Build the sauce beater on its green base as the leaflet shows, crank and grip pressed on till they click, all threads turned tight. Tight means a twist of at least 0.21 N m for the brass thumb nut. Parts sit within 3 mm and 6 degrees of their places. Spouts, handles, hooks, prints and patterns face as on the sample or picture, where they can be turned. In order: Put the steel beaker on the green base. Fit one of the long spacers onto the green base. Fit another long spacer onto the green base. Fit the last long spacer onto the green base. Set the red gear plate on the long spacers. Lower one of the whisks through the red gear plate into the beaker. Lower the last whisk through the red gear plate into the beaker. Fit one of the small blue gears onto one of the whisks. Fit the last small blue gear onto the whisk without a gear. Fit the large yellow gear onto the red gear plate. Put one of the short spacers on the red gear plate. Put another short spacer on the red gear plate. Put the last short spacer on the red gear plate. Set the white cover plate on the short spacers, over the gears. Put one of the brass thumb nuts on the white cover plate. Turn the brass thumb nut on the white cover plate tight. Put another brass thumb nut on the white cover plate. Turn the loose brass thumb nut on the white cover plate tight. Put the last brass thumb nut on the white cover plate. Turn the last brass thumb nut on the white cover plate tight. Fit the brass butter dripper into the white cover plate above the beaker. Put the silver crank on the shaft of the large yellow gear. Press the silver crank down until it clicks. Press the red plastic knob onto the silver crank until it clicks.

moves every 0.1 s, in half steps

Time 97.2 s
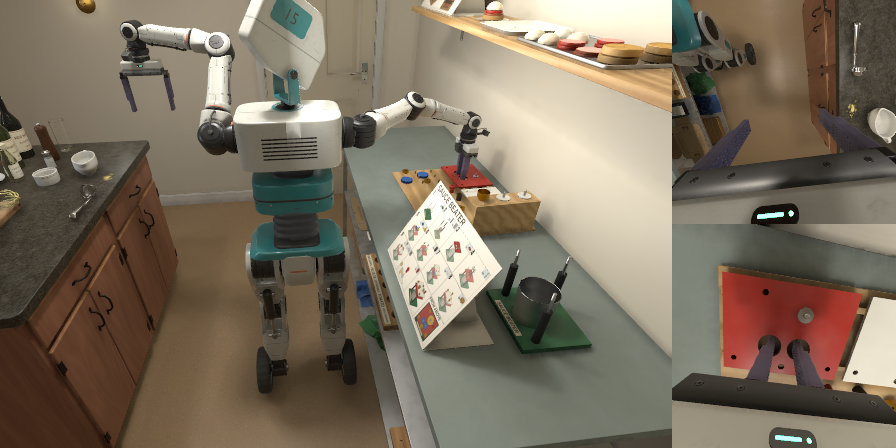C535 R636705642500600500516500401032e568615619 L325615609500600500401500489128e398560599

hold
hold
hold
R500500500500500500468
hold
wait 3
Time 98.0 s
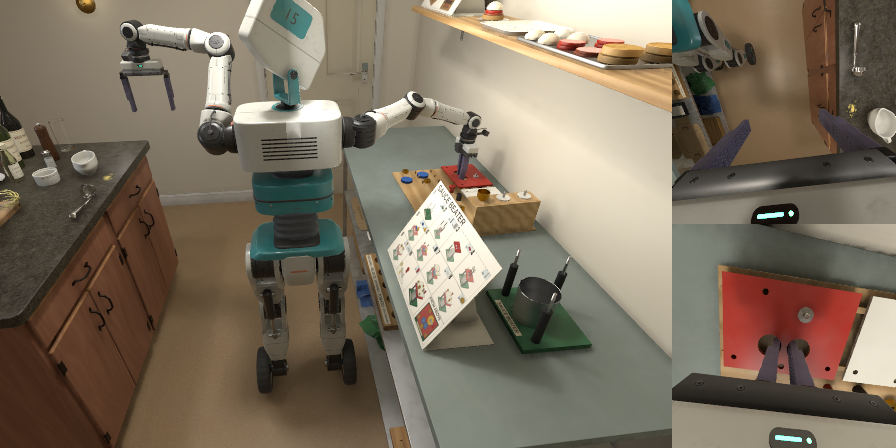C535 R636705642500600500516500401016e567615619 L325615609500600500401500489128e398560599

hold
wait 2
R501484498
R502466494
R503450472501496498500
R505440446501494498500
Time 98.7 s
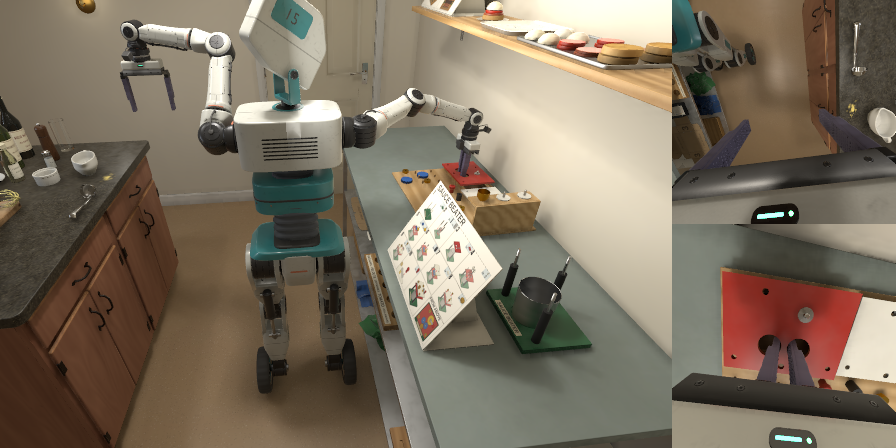C535 R636699639500600500517500402016e567610620 L325614609500600500401500489128e398560599

R508442424500492500500
R510448411500490500500
R512450405498490499500
R511450407498490499500
R511450407498490499500
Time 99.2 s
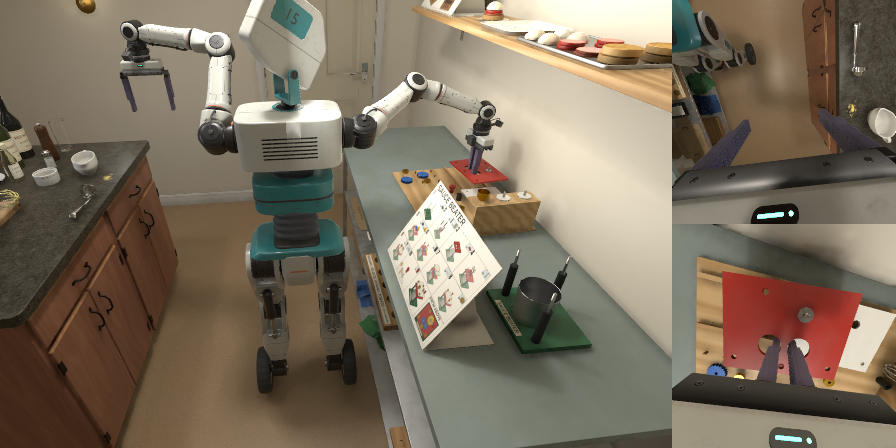C535 R639685615500600501526501404016e567595615 L325614609500600500401500489128e398560599

R511450407498490499500
R510450405498490499500
R511450407500490500500
R511450407500490500500
R510452405498490499500
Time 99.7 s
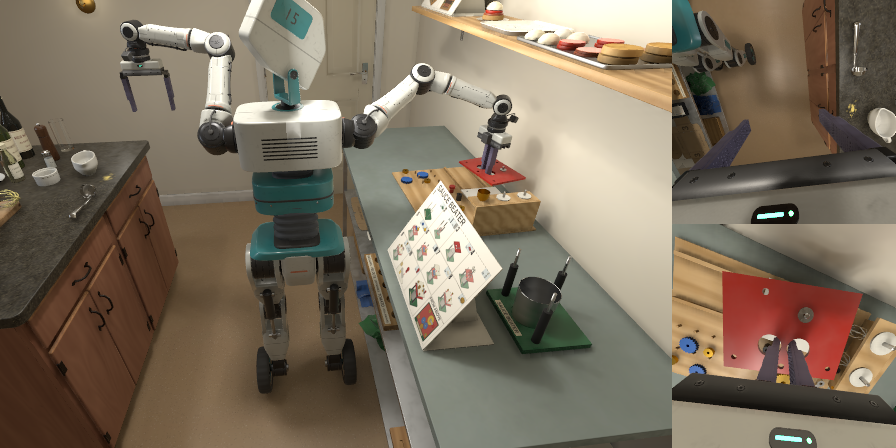C535 R642672589499600501536501407016e571586606 L325614609500600500401500489128e398560599

R511452407500490497500
R511452407500490497500
R512454405498490499500
R510456405498488499500
R510458408498490499500
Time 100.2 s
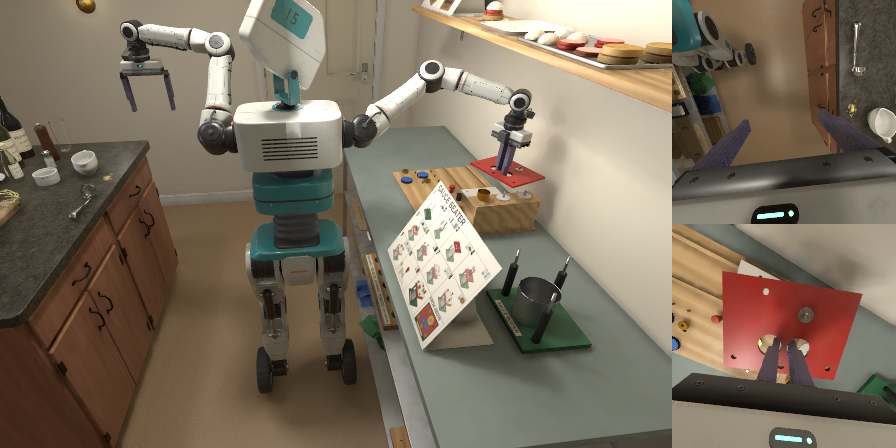C535 R645660563499600500546501411016e577582594 L325614609500600500401500489128e398560599

R510462418498492499500
R506476445498494499500
R504490471
R503496490
R501496498501500498500
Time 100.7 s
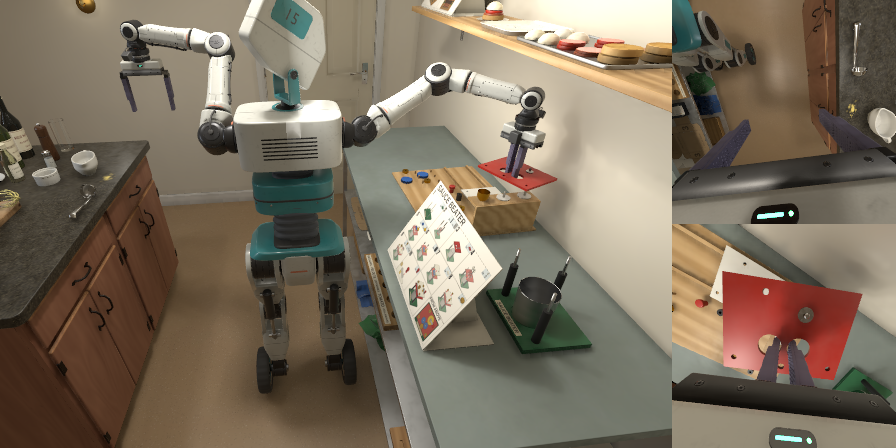C535 R646655549499600500550500413016e581582586 L325614609500600500401500489128e398560599

hold
hold
B499500500
B490500500
B475500500
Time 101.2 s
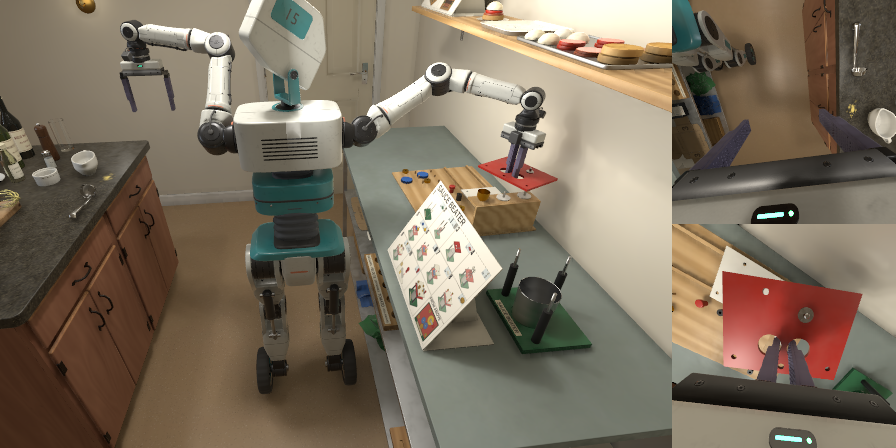C535 R647655549500600500550500413016e581582585 L325615608500600500401500489128e398560598

B461500500
B455500500
B458500500
B469500500
B486500500
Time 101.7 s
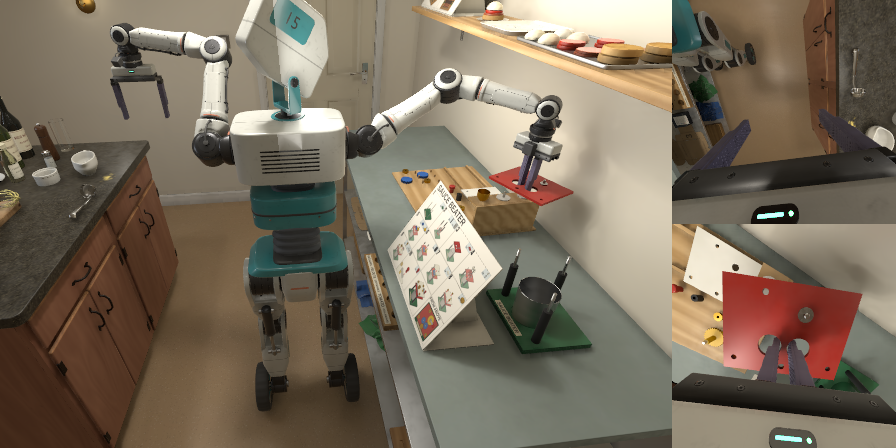C535 R649655526499600501550501413016e584582563 L328614585500600500401500489128e401560577

B499500494
B503500480
R500496500 L499502504 B502500464
R500498493501500498500 B500500451
R500498493 L501498498 B499500442
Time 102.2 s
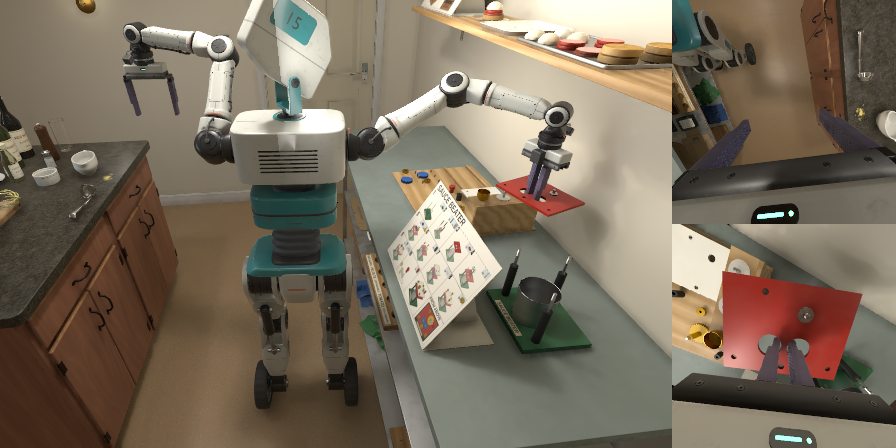C535 R649655508500600500541500409016e588582551 L335614599500600500400500499128e407560582

B499500435
B500500431
B500500431
B500500436
B500500443
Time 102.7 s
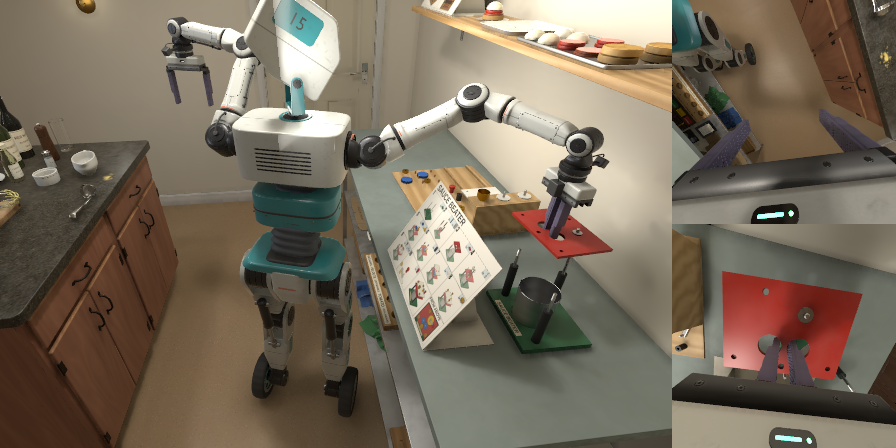C535 R640655460500600500516500401016e592582517 L360614629500600500403500524128e425560594

B500500454
B500500467
R500494502 L498502500 B500500482
R499494504 L496502499
R501494504
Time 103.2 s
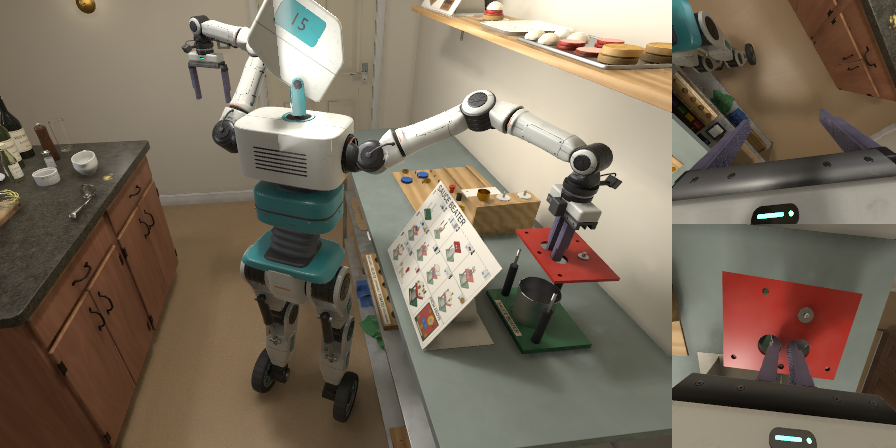C535 R632655441500600500506500400016e591582503 L373614639500600500406500535128e434560597

hold
hold
hold
R492494487500498498500
R483496469
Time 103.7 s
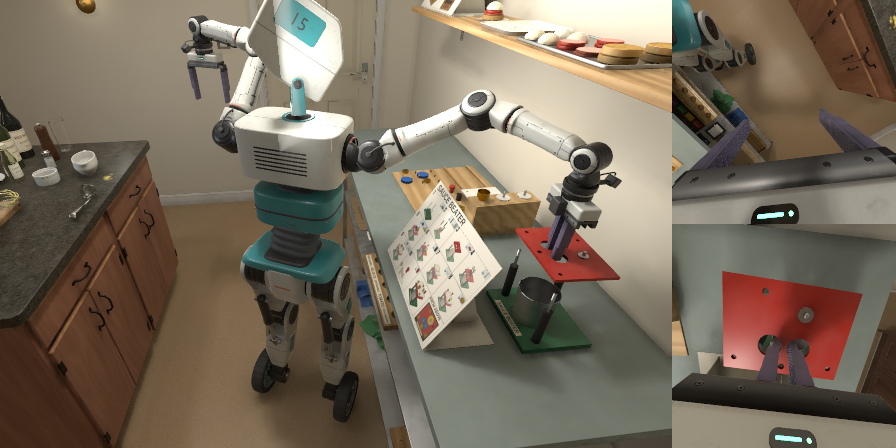C535 R632655440500600500507500400016e591582503 L372615639500600500406500535128e433560597

R472510447500496500500
R467522434500494500500e511534459
R473522445500494498500e515544472
R482512464498496500500e511534484
R490502484e505516493
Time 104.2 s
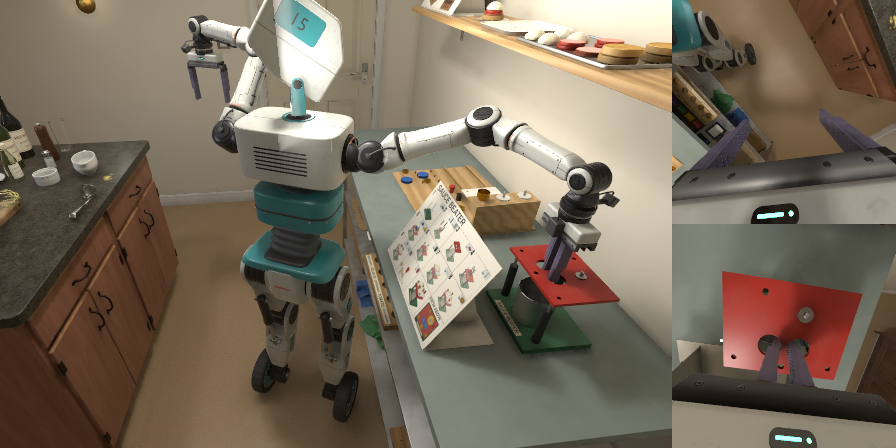C535 R625660426500600501511501401016e593590494 L372614639500600500406500535128e433560597

R495496493
hold
R500498500500500498500
hold
hold
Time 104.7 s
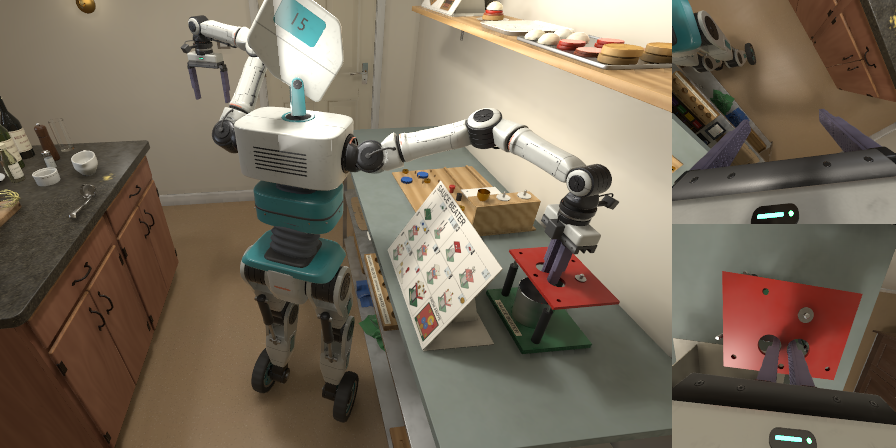C535 R625660425500600500511500401016e593590494 L372614639500600500406500535128e433560597

hold
hold
R498494502
hold
R500494502
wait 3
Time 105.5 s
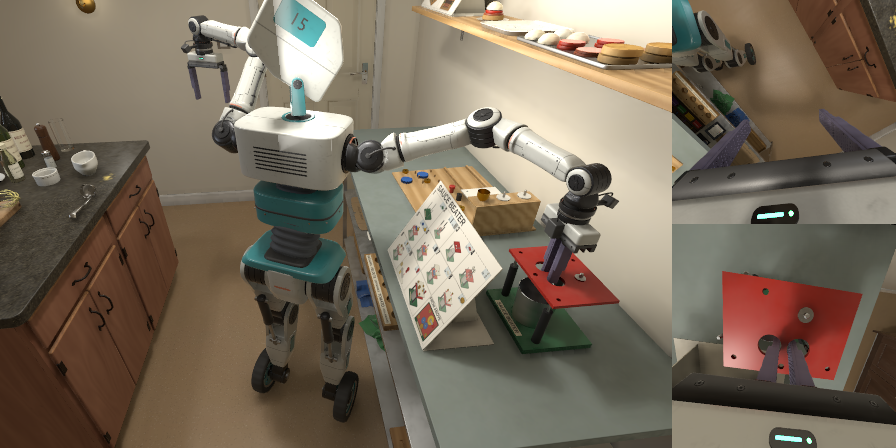C535 R625660426500600500511500401016e593590494 L372614639500600500406500535128e433560597

R504498513
R512500526
R518500537
R519502544
R515508533
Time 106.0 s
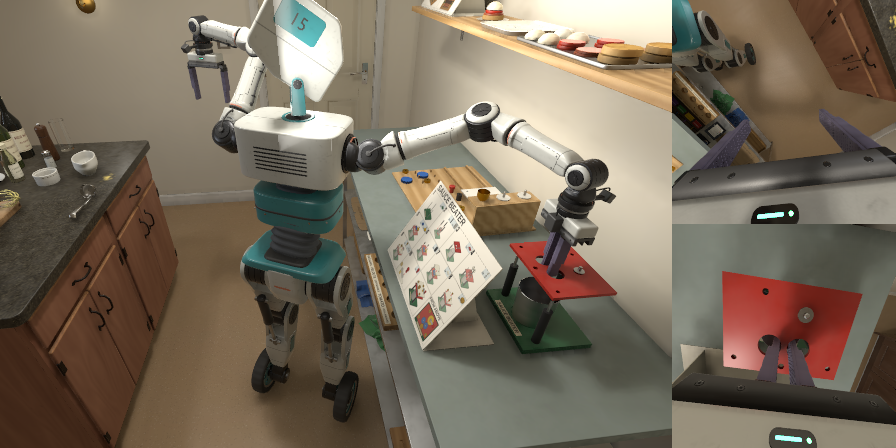C535 R629662434500600500511500401016e593588500 L372615639500600500406500535128e433560597

R507510519
R503510509
R500506502500502498500
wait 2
R500496500
hold
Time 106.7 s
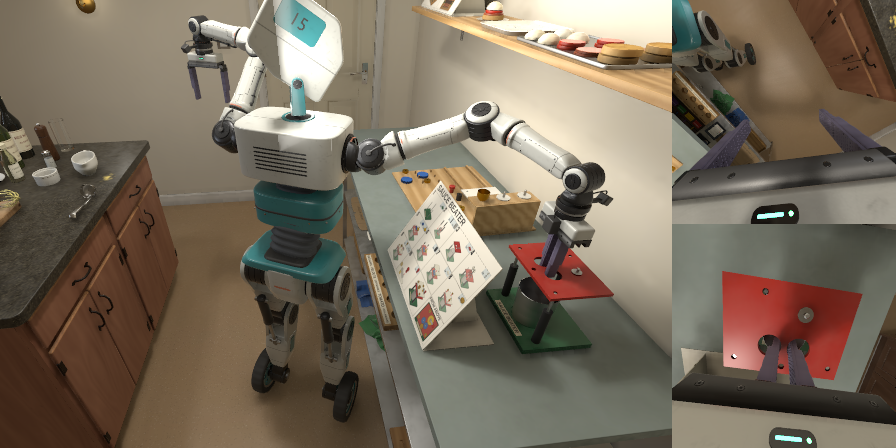C535 R629664436500600500510500401016e594588502 L372614639500600500406500535128e433560597

R500498500
R500506500
R500514500
R500520500
R500518502
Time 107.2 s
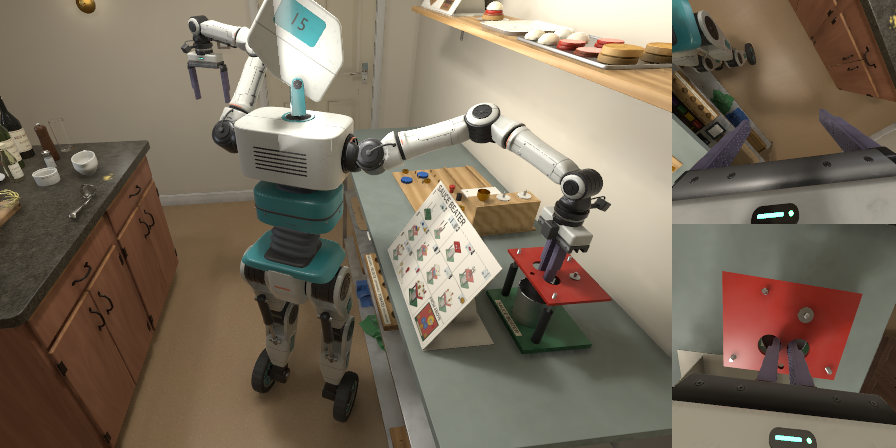C535 R629669436500600500510500401016e594590501 L372614639500600500406500535128e433560597

R500510500
hold
hold
hold
R500506502
R500518502
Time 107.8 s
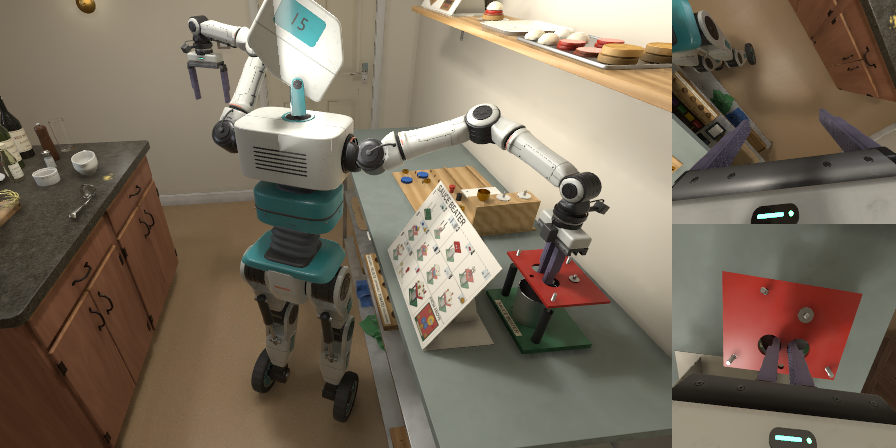C535 R629671436500600500510500401016e594590501 L372615639500600500406500535128e433560597

R498524500
R498526500
R500520498
R500510498
R499502496
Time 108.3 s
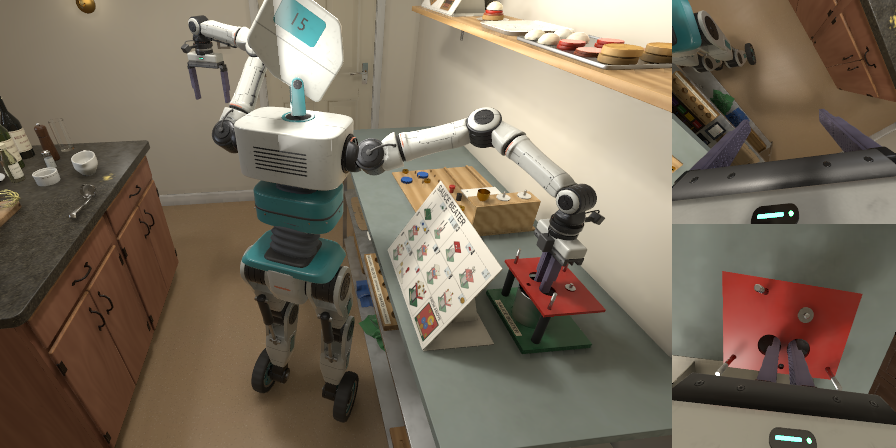C535 R629677435500600500510500401016e595592500 L372614639500600500406500535128e433560597

R497498493
hold
hold
R500496500
hold
hold
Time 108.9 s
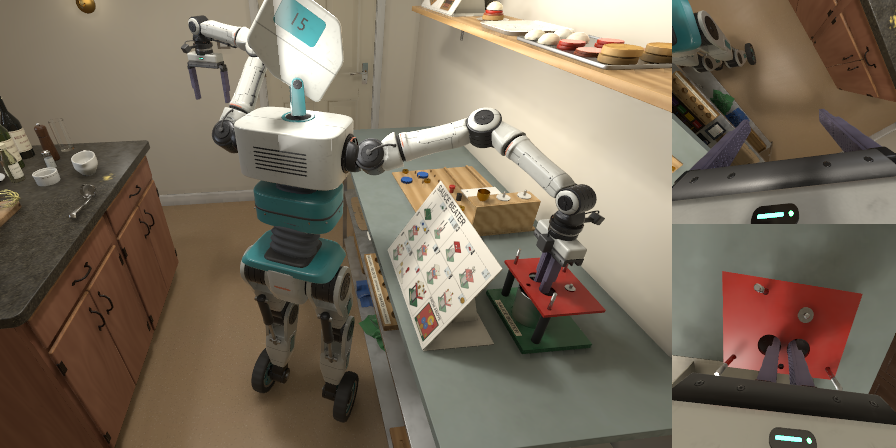C535 R629678435500600500510500401016e595592500 L372615639500600500406500535128e433560597

R498496498
R498500498500500500516
hold
hold
hold
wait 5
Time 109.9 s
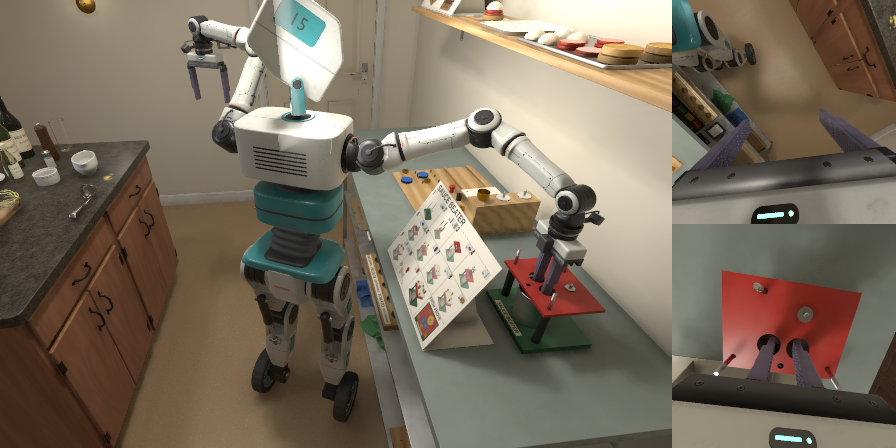C535 R629678435500600500510500401032e595593500 L372615639500600500406500535128e433560597

R500502500
hold
hold
hold
R500482498
R500466498
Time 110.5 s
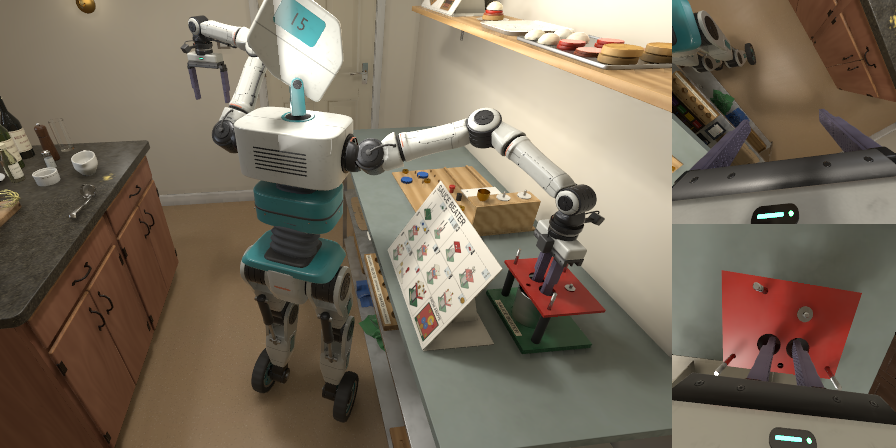C535 R629676435500600500510500401032e595592500 L372615639500600500406500535128e433560597

R502456512500500498500
R505456533501502496500
R508470564501504496500
R511488591501506494500
R515494604501508492500
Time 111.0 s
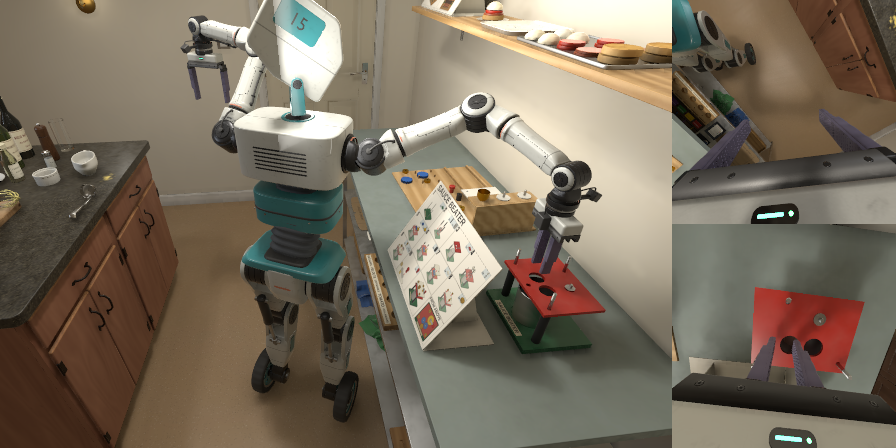C535 R631668448504600500508500400032e592584512 L372615639500600500406500535128e433560597

R517494606502508490500
R515494606502506490500
R515496606501506492500
R515496606501508492500
R515494606499508492500
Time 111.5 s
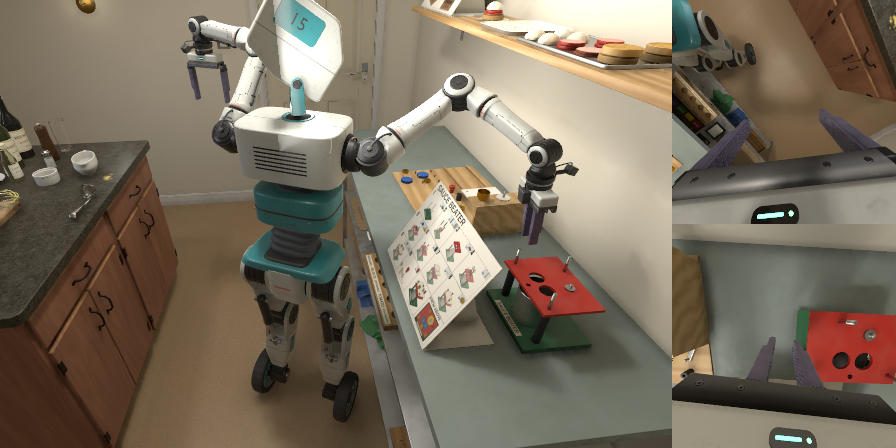C535 R635666477513599500500500400032e583578536 L372615639500600500406500535128e433560597

R515494606499506492500
R515494606501506492500
R517494606502506490500
R515494606502506490500
R515494606499508492500
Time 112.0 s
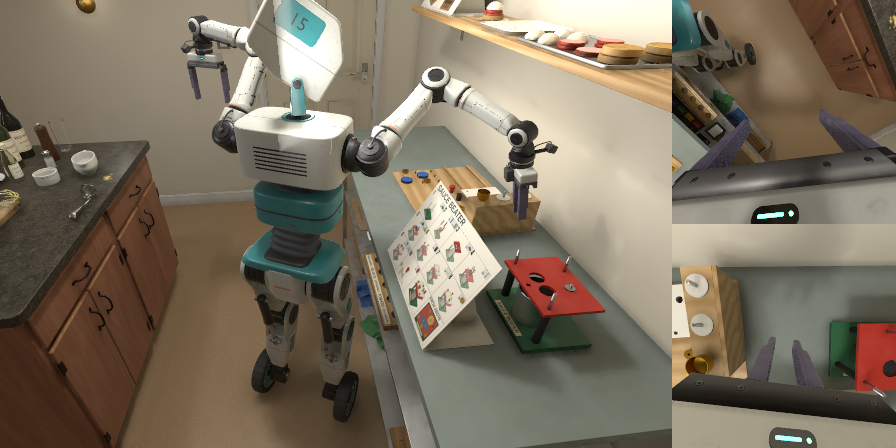C535 R639665507522597498494500400032e570579556 L372615639500600500406500535128e433560597

R515494604499508492500
R515494604500506490500
R515494606502506490500
R515496604499506492500
R514500596499506492500
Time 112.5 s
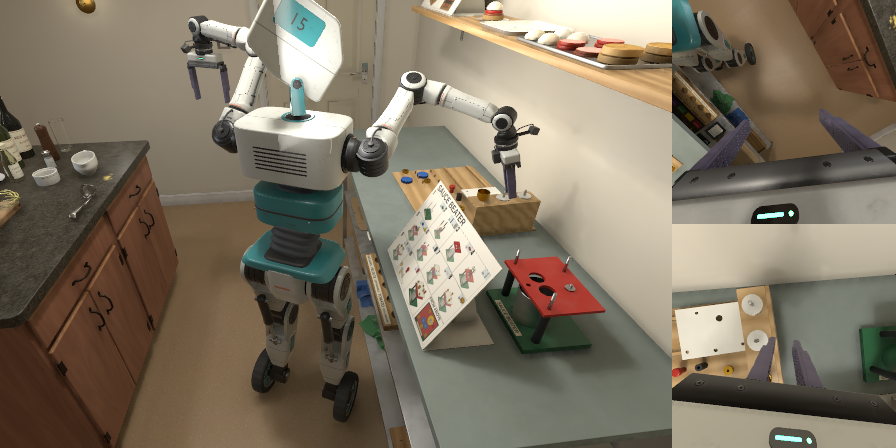C535 R643663536530595495487499401032e556586571 L372615639500600500406500535128e433560597

R510502573501504494500
R507504546501504496500
R505504521
hold
hold
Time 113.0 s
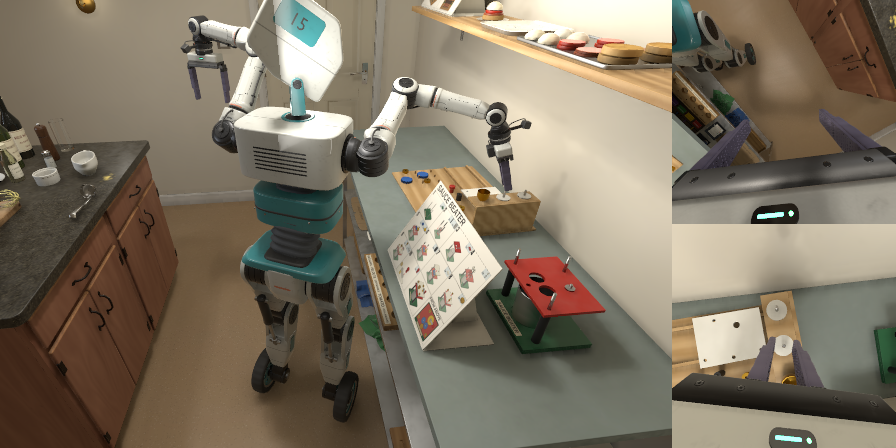C535 R645664548533594494484499401032e552591576 L372615639500600500406500535128e433560597

hold
hold
hold
R500498498
hold
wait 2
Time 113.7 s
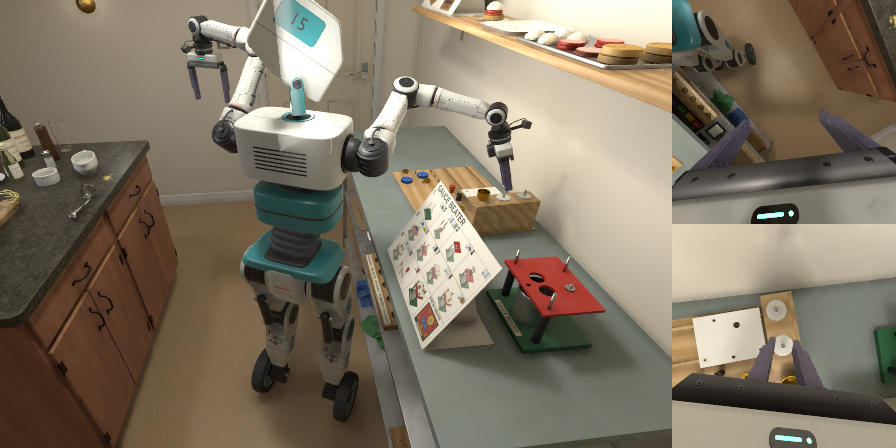C535 R645664547533594494484500401032e552590575 L372615639500600500406500535128e433560597

R500508500500500498494
R500518500
R500530500
R500536500
R500532498
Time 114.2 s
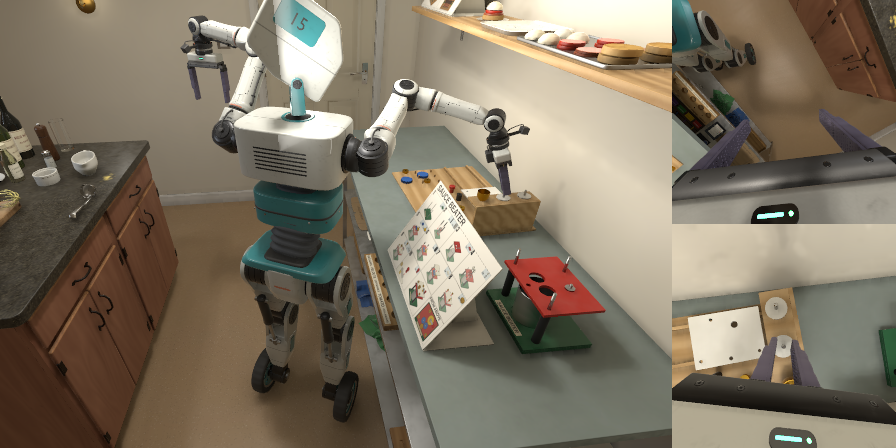C535 R645670547534594494484500401026e553593576 L372615639500600500406500535128e433560597

R500522500
R500510500
hold
hold
R500500500500500500474
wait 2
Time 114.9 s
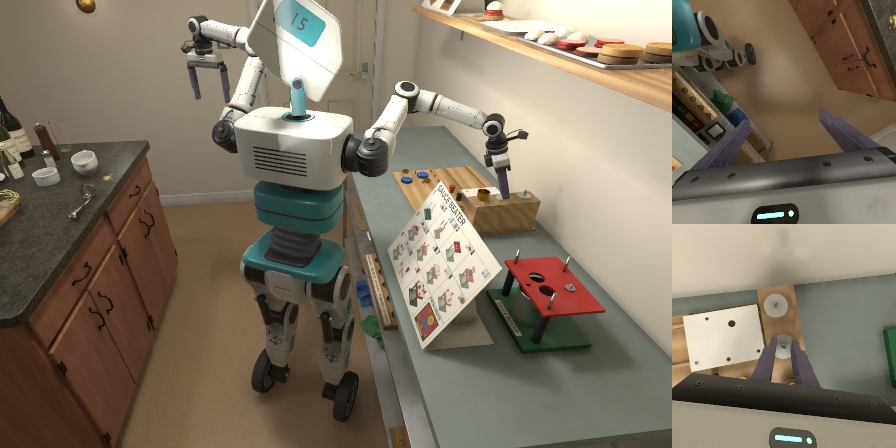C535 R645673547534594494484500401026e553594576 L372615639500600500406500535128e433560597

hold
hold
hold
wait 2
R500482500
R500460500
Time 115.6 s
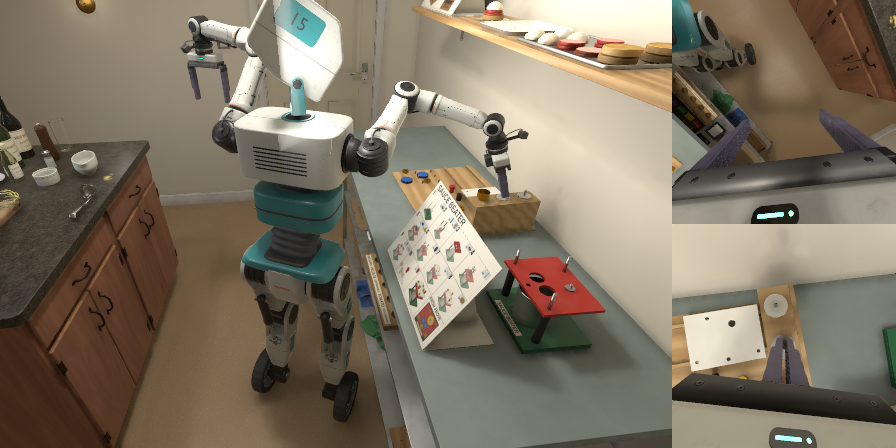C535 R645671547534594494484500401006e553594576 L372615639500600500406500535128e433560597

R500430500
R500406502
R498394500
R500396500
R500412500
